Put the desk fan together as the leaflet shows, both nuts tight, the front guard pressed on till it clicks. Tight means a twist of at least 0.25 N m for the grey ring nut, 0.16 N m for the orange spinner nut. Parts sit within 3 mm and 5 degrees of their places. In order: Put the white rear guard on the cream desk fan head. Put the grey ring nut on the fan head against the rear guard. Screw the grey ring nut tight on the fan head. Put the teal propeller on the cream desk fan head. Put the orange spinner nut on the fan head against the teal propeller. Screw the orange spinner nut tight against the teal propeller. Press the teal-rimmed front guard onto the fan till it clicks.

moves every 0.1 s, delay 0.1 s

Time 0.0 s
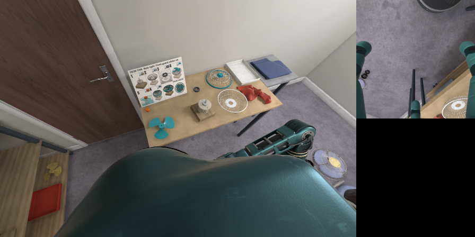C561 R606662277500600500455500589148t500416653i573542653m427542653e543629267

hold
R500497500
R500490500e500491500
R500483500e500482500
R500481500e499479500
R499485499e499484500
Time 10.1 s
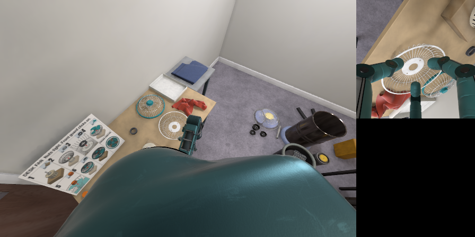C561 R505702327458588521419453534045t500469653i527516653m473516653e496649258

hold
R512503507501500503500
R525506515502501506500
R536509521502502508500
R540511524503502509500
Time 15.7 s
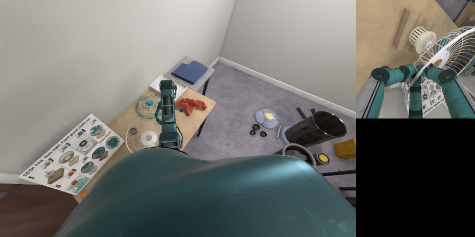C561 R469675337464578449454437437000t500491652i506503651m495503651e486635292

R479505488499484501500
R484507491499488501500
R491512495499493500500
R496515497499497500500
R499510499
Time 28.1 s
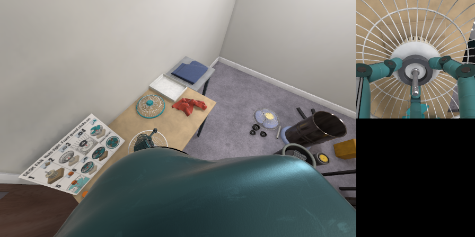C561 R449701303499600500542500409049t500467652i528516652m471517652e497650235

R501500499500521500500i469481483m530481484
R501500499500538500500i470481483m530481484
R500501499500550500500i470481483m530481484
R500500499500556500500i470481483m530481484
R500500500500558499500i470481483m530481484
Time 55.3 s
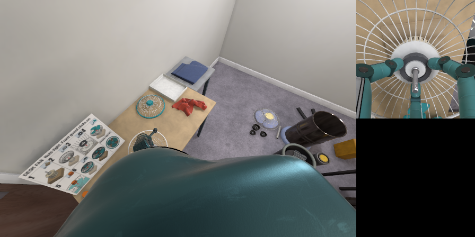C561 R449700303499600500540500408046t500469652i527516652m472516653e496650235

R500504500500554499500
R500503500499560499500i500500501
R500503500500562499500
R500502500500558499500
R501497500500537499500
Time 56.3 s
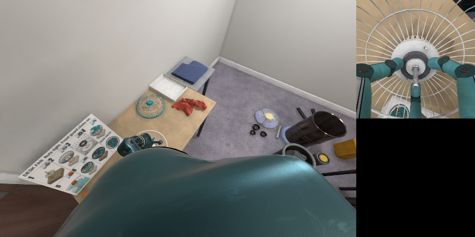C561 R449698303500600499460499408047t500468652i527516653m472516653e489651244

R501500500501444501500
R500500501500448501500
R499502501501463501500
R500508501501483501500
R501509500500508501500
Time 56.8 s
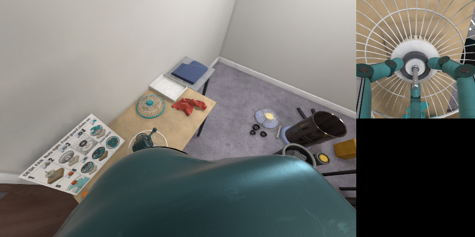C561 R449699303500600500543500410047t500468652i527516653m472516653e496650235

R501505499500533500500
R500504499500548499500i500500499
R500504500500556499500
R500504500500560500500
R500503500500562499500
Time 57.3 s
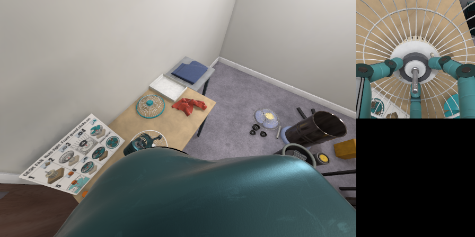C561 R449700303499600501475500403049t500467652i528516652m471517653e493651240

R501500500500555499500
R501494500500532499500m503498499
R501491500500511499500
Rt500502500i498499500
R500497500
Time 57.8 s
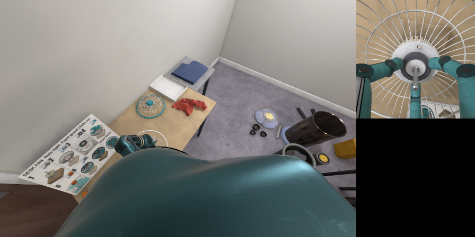C561 R450699303500600501423501436047t500468653i528516652m472516652e485651248

Rt500499500m499500500
Rt500499500
R500501500499493500500t500496500i503502500m496502500
R500501500499471500500t500493500i507504500m493504500
R500500500500450500500
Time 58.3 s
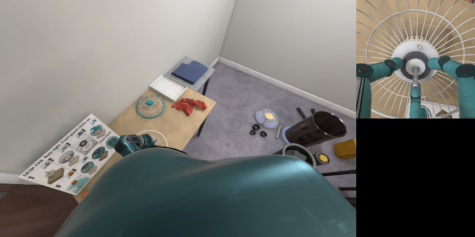C561 R449698303500600500430500429049t500466653i528516652m471517652e485651248

R501499499500441501500
R501500499500441501500
R500503500501444501500
R499506501501449501500
R499507501501466501500
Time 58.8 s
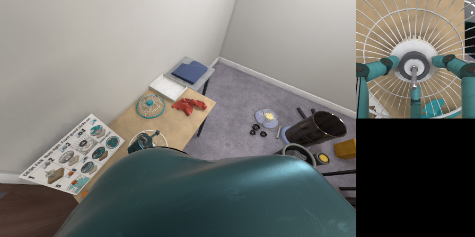C561 R449699303500600499516499401061t500461653i534519652m466520652e495651238

R500507501
R501505500500498501500
R500502499500500501500
R500501499
R500500500
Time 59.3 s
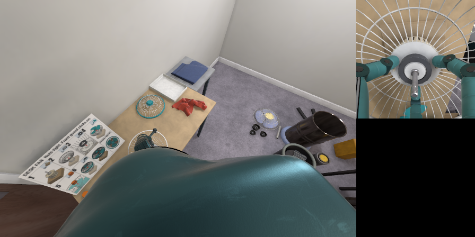C561 R449701303500600500545500410062t500461653i534520652m466520652e497650235

Rt500502500i499499500m501499500
R500500501500501500500t500505500i496498500m504498500
R500501501500503499500t500505500
R500501500500504499500t500505500i496498500m504498500
R500500500500504500500t500501500i496498500m504498500
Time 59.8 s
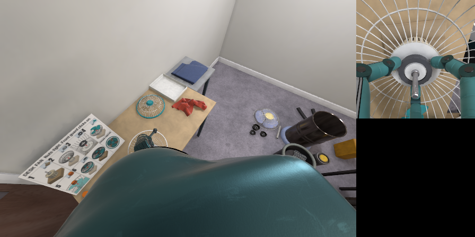C561 R449702303500600500543500410055t500465653i531518652m468518652e497650235

R500500500500503500500i496498500m499500500
R500500500500503500500t500506498i495497498m506497498
R500500500500504500500t500512496i488493496m513492495
R500500500500504500500t500518494i482489492m520488492
R500500500500509500500
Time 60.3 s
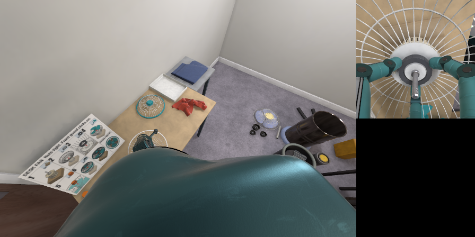C561 R449702303500600500536500407051t500466652i529517652m470517652e497650235

R500499500500515500500
R500499500500519500500
R500499500500520500500
R500499500500516500500
R500499500500511500500
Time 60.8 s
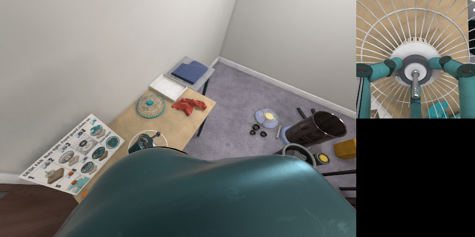C561 R449702303500600500509500400050t500467652i528516652m470517652e496651237

R500499500500508500500
R500500500500497500500 B500500500
hold
hold
hold
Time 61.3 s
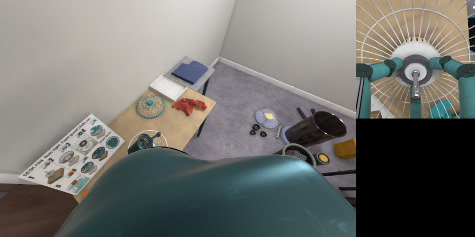C561 R449702303500600500508500400050t500467652i528516652m470517652e495651238

hold
R500499500t500508498i491495497m510494497
Rt500499500i499500500m501500500
R500498500i501500500m499500500
R500496500t500498500i501501500m499501500
R500485500i502501500m499501500
R500474500t500498500i502501500m498501500
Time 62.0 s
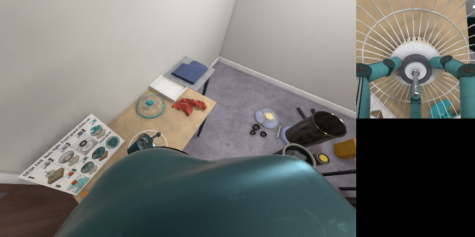C561 R449700303500600500507500400054t500465652i530517652m468518652e495651238

R499470499t500491500i507504500m493504500
R497472497i507504500
R491479490500498500500
R483485481501495500500
R475491470501493500500t500499500
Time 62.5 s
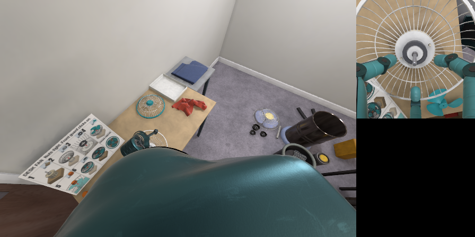C561 R446687300499600501509501400070t500456652i537521652m462522652e494651239

R469497461501492500500
R467503454501492500500
R467507451500492500500
R468511451499491500500
R468515451499491500500
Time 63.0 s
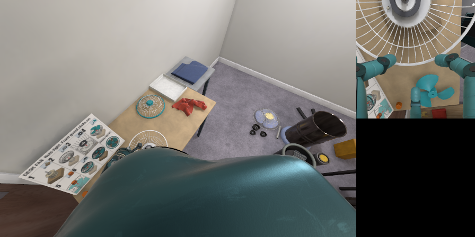C561 R432686280500600504522504403071t500456652i538522652m462522652e495651241

R469518451499491500500
R470520451498492500500
R470523452498492500500
R471525453498492500500
R472527454498492500500
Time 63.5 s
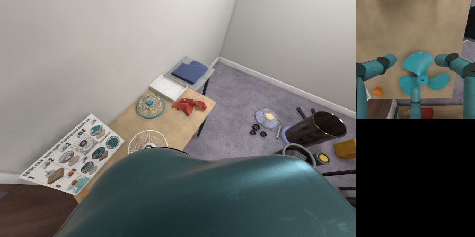C561 R414697251500600503539503408071t500456652i538522652m462522652e487651242

R472528456498492500500
R475528460498493500500
R479527466498495501500
R486525477498496501500
R493521488
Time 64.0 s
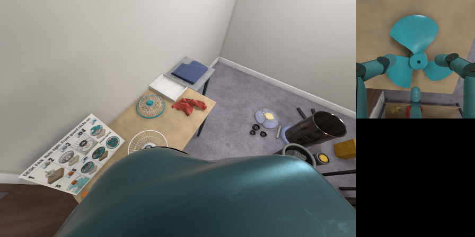C561 R402712230500600501550501413071t500456652i538522652m462522652e474649237

R498512496
hold
hold
hold
hold
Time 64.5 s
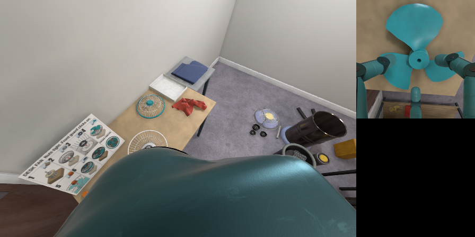C561 R401716228500600500551500414071t500456652i538522652m462522652e471648235

R502508499500496499500t500505500i496498500m504498500
R505515499500493499500
R505518499500494500500t500505500m504498500
R503517499500496501500t500505500i496498500m504498500
R501517500t500505500i496498500m504498500
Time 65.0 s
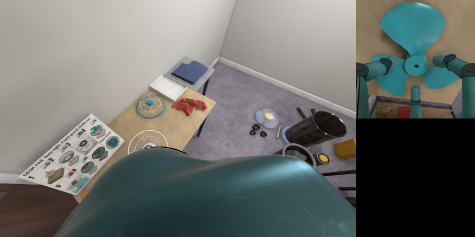C561 R402722228500600500557500418063t500461653i534520652m465520652e472649236

R501516500t500505500m504498500
R500509500500500500500t500505500i496498500m504498500
Rt500505500i497498500m504498500
R499500500t500505500i497498500m504498500
R500500500t500505500i497498500m504498500
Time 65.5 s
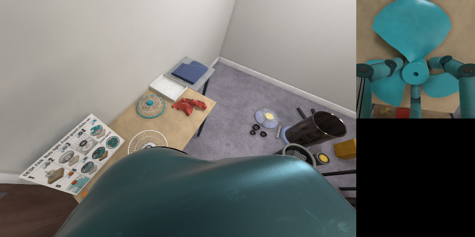C561 R403728228500600500558500419049t500469652i529517652m471517652e471648235

Rt500505500i497498500m504498500
Rt500505500i497498500m504498500
Rt500505500i497498500m504498500
Rt500501499i499500500m501499500
Rt500510495i488493495m513493494
Rt500520490i476486488m524486487
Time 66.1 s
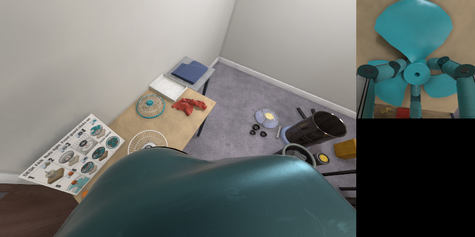C561 R402728228500600500558500419041t500474653i526515652m474515653e471648235

R500498500t500526487i469482482m531482481
R500487501
R501476503
R506467509501501499500
R512462516502502499500
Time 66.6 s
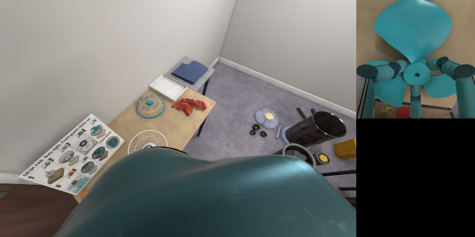C561 R403722228500600500558500419037t500476652i525514651m476514651e473649236

R516458524502503499500
R519457530502504498500
R521457534503504498500
R522459535503504498500
R525463538502504498500
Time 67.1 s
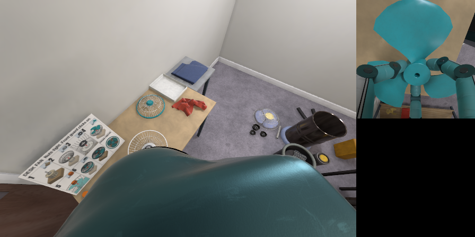C561 R411700241502600504554502416037t500476652i525514651m476514651e483651240

R526467541501504498500
R528472544501504499500
R529476547500505500500
R530482549499505500500
R531487549499504501500
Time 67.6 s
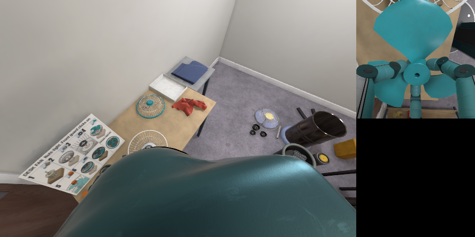C561 R425683264503600504547502412037t500476652i525514651m476514651e493651242

R531491549499504502500
R531493550499504502500
R530495549500504501500
R528497545500504501500
R523501537500504501500
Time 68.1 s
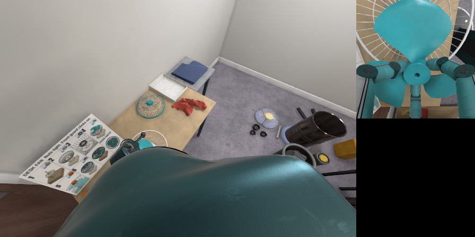C561 R441678290501600501540500408037t500476652i525514651m476514651e495651239

R517505528500503500500
R510511516
R504514507
R501510502
hold
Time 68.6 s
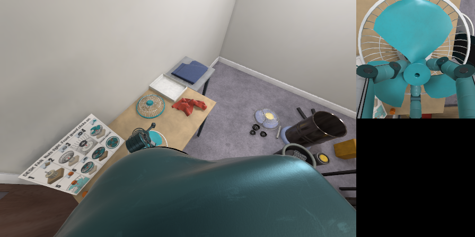C561 R449681303500600499536499407037t500476652i525514651m476514651e493651239

hold
hold
R500500501
R500500502
R499502502500500501500
R499504502
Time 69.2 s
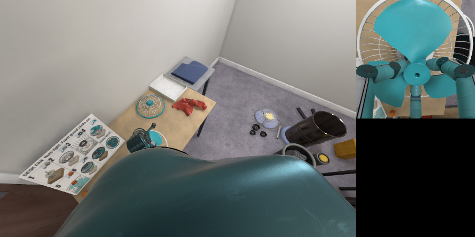C561 R449683303500600500536500407037t500476652i525514651m476514651e493651239

R500505501
R500505500
R500506499
R500506499
R501506500
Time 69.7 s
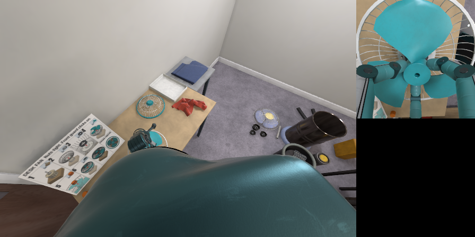C561 R449686304499600500536500407037t500476652i525514651m476514651e494651239

R501505500
R500505500
R500506500
R501506500
R501505500
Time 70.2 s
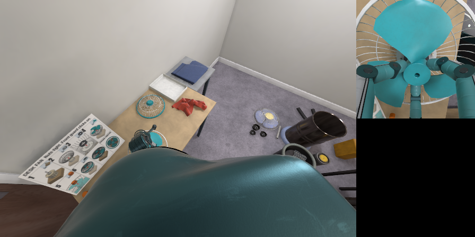C561 R449689304500600500536500407037t500476652i524514651m476514651e495651238

R501505500
R501506500
R501506500
R501505500
R501505500
